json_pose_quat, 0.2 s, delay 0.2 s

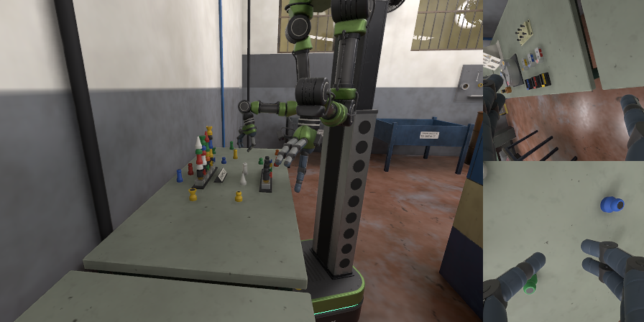R 341 -294 116, 18 -23 -96, 60 -74 29, 40, tips 0 -29 145, 12 28 146, -12 28 146. L 405 523 242, 52 49 -70, -52 -47 -72, 126, tips 0 75 145, 12 -74 147, -12 -74 147. Base. Camera 658 1074 462, -20 -93 -29, -98 21 0
{"right": {"position": [0.341, -0.294, 0.116], "rotation": [0.138, 0.932, 0.331, 0.049], "gripper": 0.040, "thumb": [0.000, -0.029, 0.145], "index": [0.012, 0.028, 0.146], "middle": [-0.012, 0.028, 0.146]}, "left": {"position": [0.405, 0.523, 0.242], "rotation": [0.357, -0.844, 0.370, -0.153], "gripper": 0.126, "thumb": [0.000, 0.075, 0.145], "index": [0.012, -0.074, 0.147], "middle": [-0.012, -0.074, 0.147]}, "base": [0.000, 0.000, 0.000]}

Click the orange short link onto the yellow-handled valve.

{"right": {"position": [0.285, -0.409, 0.110], "rotation": [0.158, 0.892, 0.418, 0.069], "middle": [-0.012, 0.029, 0.146]}}
